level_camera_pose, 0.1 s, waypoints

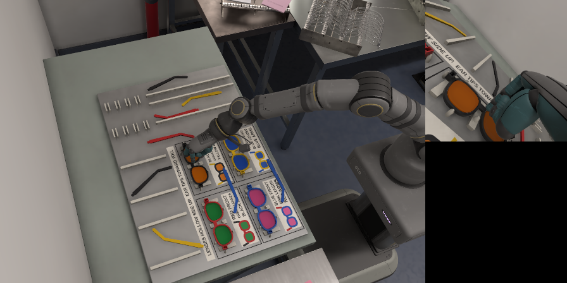R 35 1044 578, -16 98 -6, -92 -18 -35, 0, tips 18 38 68, 14 41 105, 5 37 62. Base. Camera 1088, 7 85 52, 100 -9 0
R509761395484598494408482465000t500500500i500500500m500500500 B500500500

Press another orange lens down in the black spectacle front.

R513762385484598494408483465000i500502500 B499501500
